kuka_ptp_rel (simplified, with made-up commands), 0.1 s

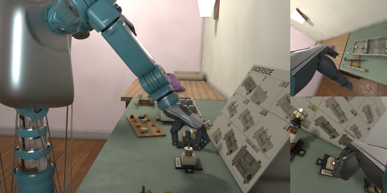R joints 75 115 -120 94 33 -25 98, 156 -728 44, 0 0 -100, 36 -93 0, 10, tips 17 29 107, 18 63 108, 6 45 65. L joints 92 -8 -63 90 44 -115 77, 464 -91 347, 0 0 -100, -100 0 0, 96, tips 15 12 123, 21 -106 124, 4 -106 125. Torso joints 324. Base. Camera -416 -1132 332, 69 70 -19, 72 -70 2

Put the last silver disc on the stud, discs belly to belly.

R: PTP_REL {A1 0.14, A2 -0.10, A3 -0.26, A4 -0.18, A5 -0.15, A6 0.13, A7 0.17}
R: GRIP(6.7)
R: SET_thumb({thumb_x 0.2, thumb_y -0.9, thumb_z 0.5})
R: SET_index({index_x -0.5, index_y 2.5, index_z 0.5})
